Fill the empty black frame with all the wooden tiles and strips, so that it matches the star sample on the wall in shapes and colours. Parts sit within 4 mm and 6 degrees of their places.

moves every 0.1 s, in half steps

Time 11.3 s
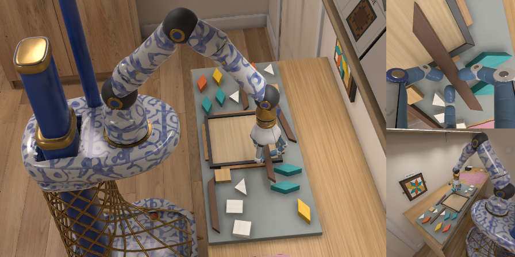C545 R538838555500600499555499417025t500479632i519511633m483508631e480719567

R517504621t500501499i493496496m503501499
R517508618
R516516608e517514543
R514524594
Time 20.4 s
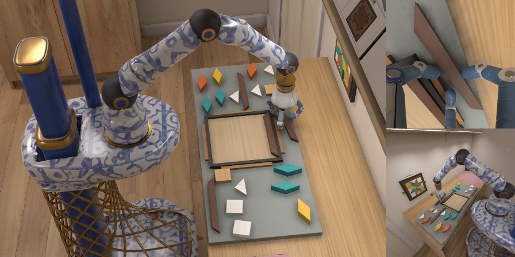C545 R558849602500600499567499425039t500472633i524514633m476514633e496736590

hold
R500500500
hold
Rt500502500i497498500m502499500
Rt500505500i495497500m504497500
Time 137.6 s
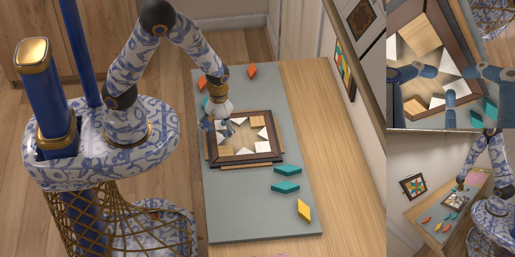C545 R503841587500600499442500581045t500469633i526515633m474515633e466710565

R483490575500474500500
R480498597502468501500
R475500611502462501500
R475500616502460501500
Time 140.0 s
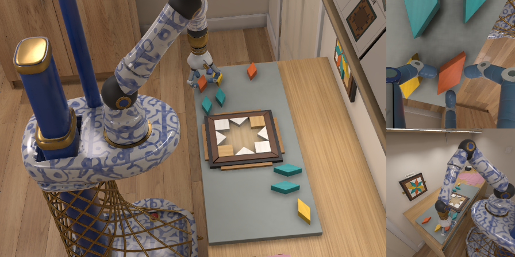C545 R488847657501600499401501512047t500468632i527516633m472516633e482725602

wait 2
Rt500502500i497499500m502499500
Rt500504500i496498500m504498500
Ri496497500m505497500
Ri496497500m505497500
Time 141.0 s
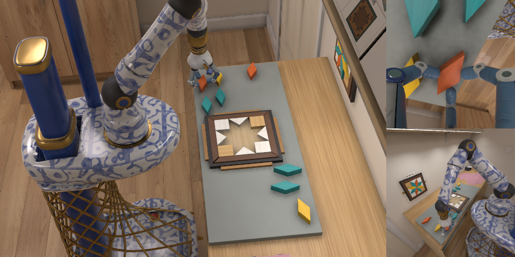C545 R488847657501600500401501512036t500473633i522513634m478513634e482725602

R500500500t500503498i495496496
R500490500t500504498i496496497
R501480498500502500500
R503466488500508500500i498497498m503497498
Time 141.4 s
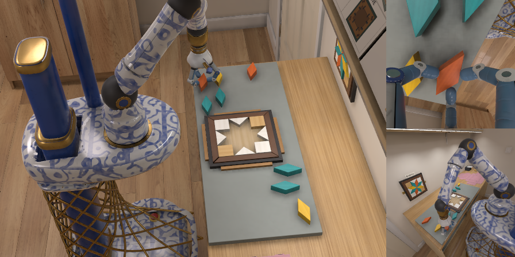C545 R488845657501600500401501513035t500472633i520513632m480513632e481724601

R508456474500518500500
R517456451499536502500
R524464429499552502500
R530480409500568500500
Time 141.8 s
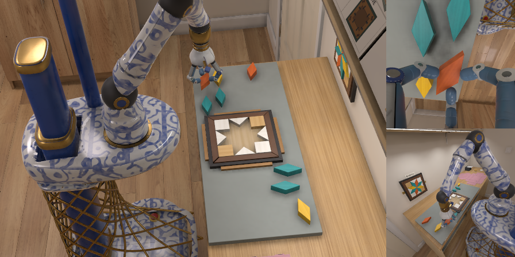C545 R490838649500600499405501531035t500472633i520513632m480513632e475716592

R534492397500576500500
R536498394499580502500
R535498391499580502500i498496498m502496498
R535500391500580500500
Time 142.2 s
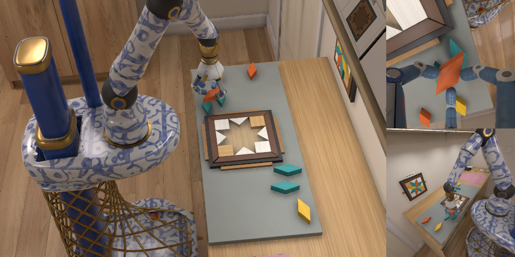C545 R498836625500600500442500581035t500472633i520513632m480513632e468710582

R535500391498580499500
R537502392497580501500
R536504394499580502500
R532512403500572500500t500505497i499496499m501497499
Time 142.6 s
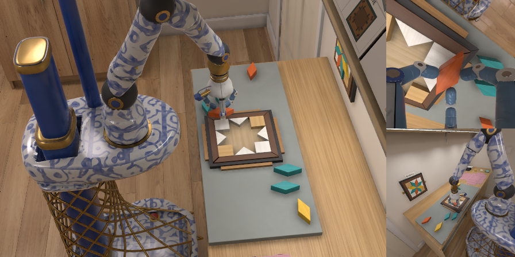C545 R505836602500600500496500600035t500472633i521512632m480512632e465708575

R527518417498562499500
R519520440497544501500
R513514463497528501500
R505508482498512499500
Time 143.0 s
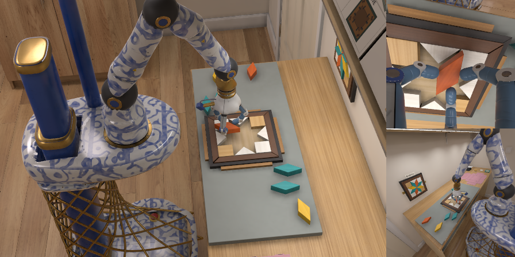C545 R510840589499600500530500595035t500472633i521512632m480512632e467710572

R501502496498504499500
R500500500
hold
hold
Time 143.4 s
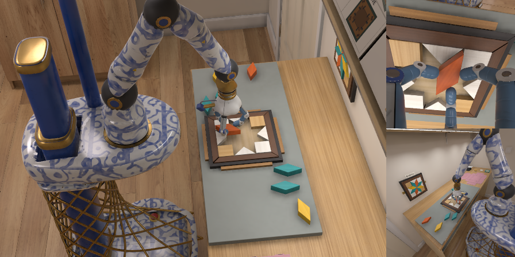C545 R510840588500600499532501595035t500472633i521512632m480512632e468710572

R501500503497500501500
R502502504
R505504503496500502500
R504506501494500501500
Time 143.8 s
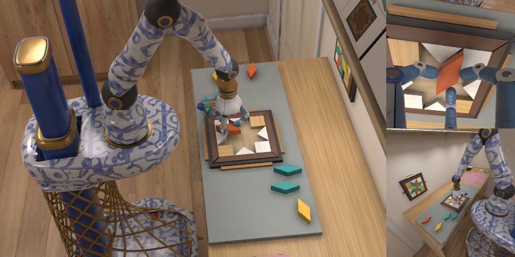C545 R510841589499600498532503595035t500472633i521512632m480512632e469711573

R503506502
R501508503
R500508500
R500508500
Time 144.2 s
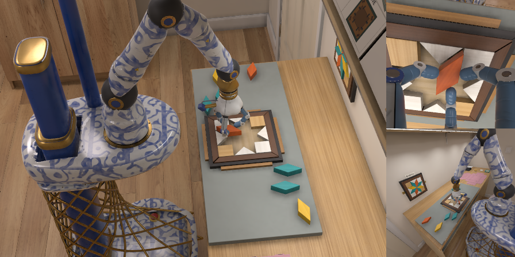C545 R511843589499600496532504595035t500472633i521512632m480512632e470712574

R500508500
R498508499
R497508501500502500500
R499508502
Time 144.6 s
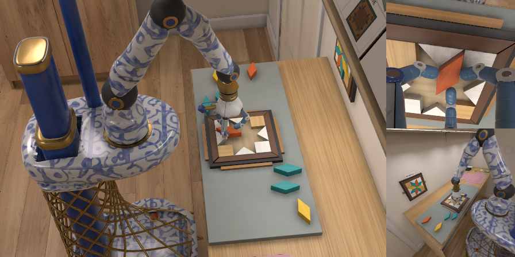C545 R511844589499600496533504594035t500472633i521512632m480512632e472712575

R499508502
R497508501
hold
hold
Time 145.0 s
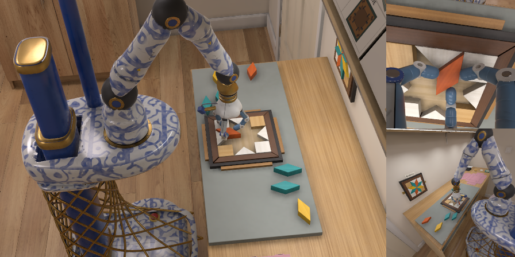C545 R510846589499600496533504594035t500472633i521512632m480513632e473713575

hold
Rt500503499i499498500m500498500
Rt500500501i499500500m501500500
Rt500499500i501500500m499501500
R500496500t500498500i502501500m498501500
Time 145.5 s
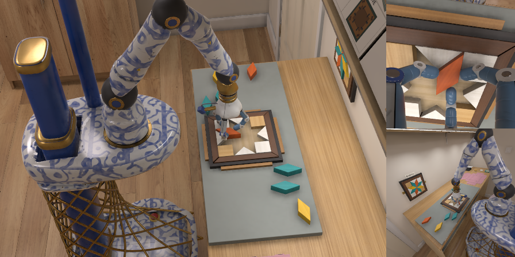C545 R510846589499600496533504594035t500471633i521513632m480513632e473713575

R500488500t500497500i503501500m497501500
R499480502t500496500i506503500m494503500
R498474511500508500500t500498499
R498474525500518500500
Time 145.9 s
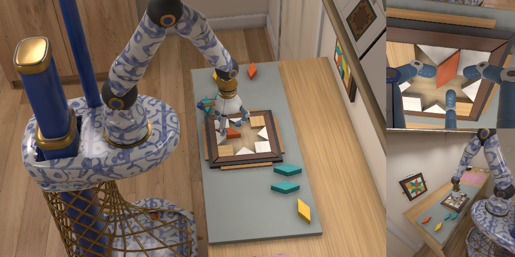C545 R510841591499600496537504593046t500468633i526515632m474516632e470711575

R495482550501536498500
R494492573502552497500t500501500m499500500
R490498593502566497500
R488500603503574499500
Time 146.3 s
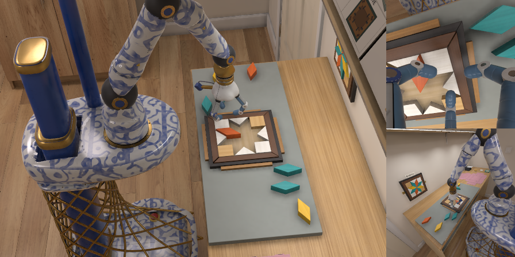C545 R509840604500600497565503576047t500468632i527516632m473516632e468710583

R486504609504578498500
R487506607504578498500e503512560
R489512599504570498500e507516558
R490518585503562499500e506520555
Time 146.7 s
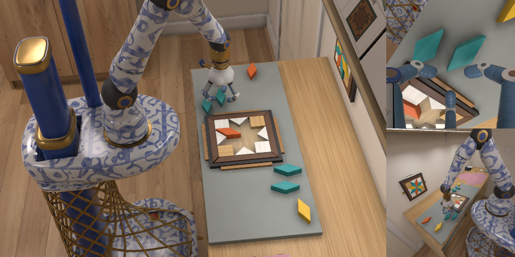C545 R506842629500600499597500525047t500469632i527516632m473516632e469713597

R494518559503544499500
R497514537503528499500
R499506516
hold
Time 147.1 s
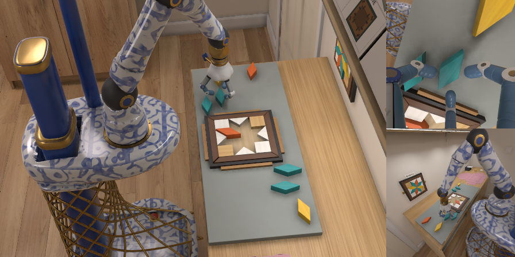C545 R506844636500600500600500508047t500469632i527516632m473516632e469716604

R500500500500500500500
hold
hold
R500504500501500498500
R500510500501502498500
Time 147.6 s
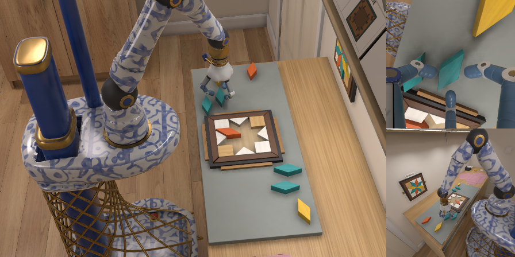C545 R506845636501600500600499507047t500469632i527516632m473516632e469716604

R500514500
R500512500
hold
R498502499
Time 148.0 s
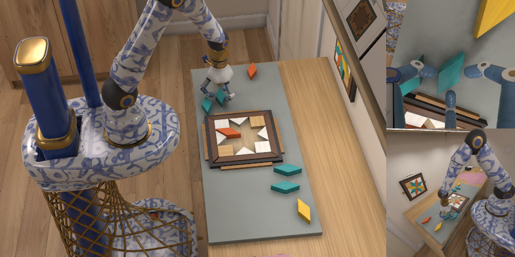C545 R506847636501600500600499507047t500469632i527516632m473516632e470717605

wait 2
Rt500502500i498499500m502499500
Rt500504500i496498500m504498500
hold
Rt500504500i496498500m504498500
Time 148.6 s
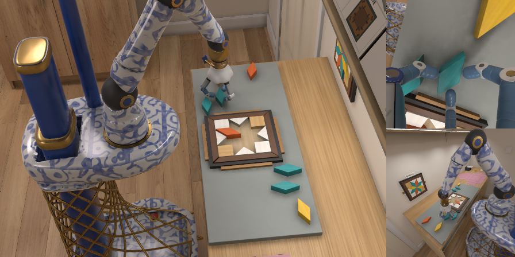C545 R505847636501600500600499507041t500471632i525514632m475515632e470717605

Rt500505500i496498500m504497500
Ri496498500m504497500
Rt500500499i499499499m501499499
Rt500502498i496497497m504497497
R501500498t500503498m505497497
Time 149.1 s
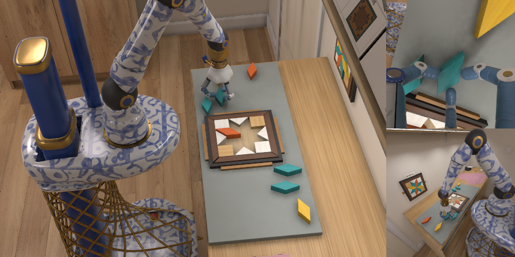C545 R505847636501600500600499507036t500473633i522513633m478514633e470717605

R500490500t500505498i496497498
R501478498
R503466488500496500500m503496498
R507456471500492500500i497496498
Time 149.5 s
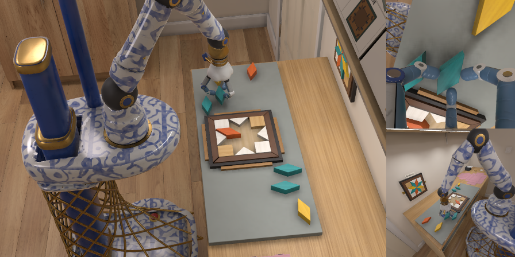C545 R506843635501600500600499508035t500473633i521513632m479514632e468715602

R515456442500484500500
R524462415500476500500
R531478390500470500500
R532494382499468502500
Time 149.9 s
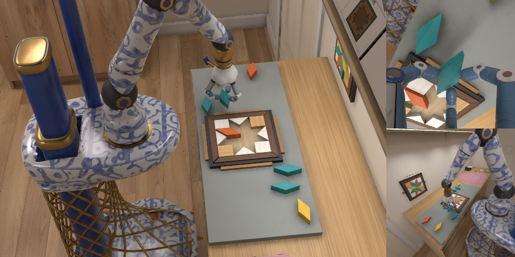C545 R509836621501600500598499521035t500473633i521513632m479514632e465710591

R530506385497468501500i498496499m502495499
R527512400498472499500
R520512429498480499500
R512510457499488502500
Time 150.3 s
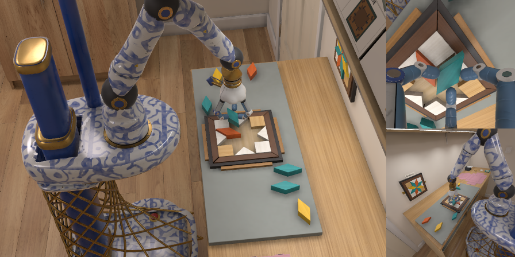C545 R515837599501600501591499541035t500473633i521513632m479513633e468710581

R506506480
hold
R500498500498500499500
hold
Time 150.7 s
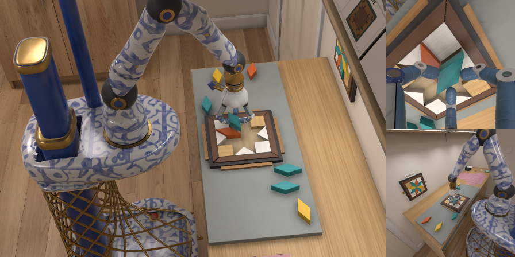C545 R516838595500600500590500544035t500473633i521513632m479513633e469711580

R499500502
R502504501498500499500
R503506502496500499500
R503506502
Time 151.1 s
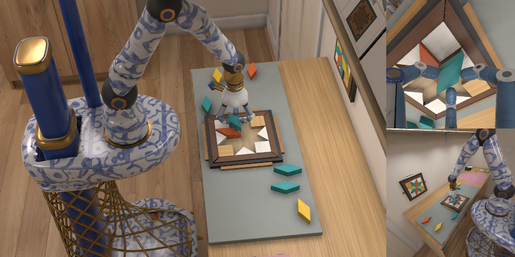C545 R517839595501600498590500545035t500473633i521513632m479513633e469711581

R502506501
R500506500
R500506500
R498506499
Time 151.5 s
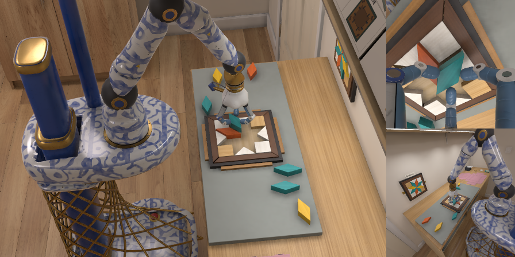C545 R517840595501600498590500544035t500473633i521513632m479513633e471712581

R499506497
R499506497
R499506497
R499508497
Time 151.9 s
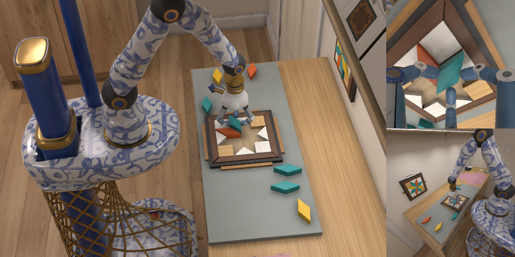C545 R517842595501600498590500544035t500473633i521513632m479513633e471712581

R500510500
R500510500
R499508502
R499508502i499496499m501495498
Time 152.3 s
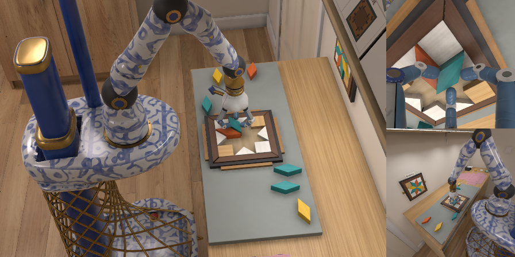C545 R517844595501600498590500544035t500473633i521513632m479513633e473713582

R499506502
R500504500
hold
R500500500
hold
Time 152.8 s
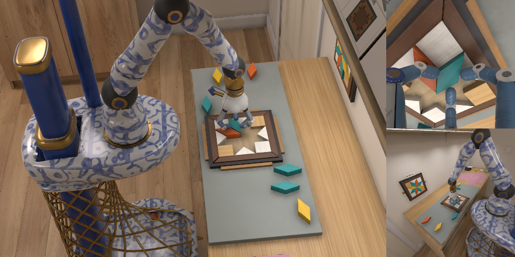C545 R517845595501600498590500545035t500472633i521513632m479513633e474714582

Rt500504498i500497499m501497499
Rt500501499i500499500m500499500
Rt500499500i501500500m499500500
Rt500498500i501501500m499501500
R500496500t500498500i502502500m498501500
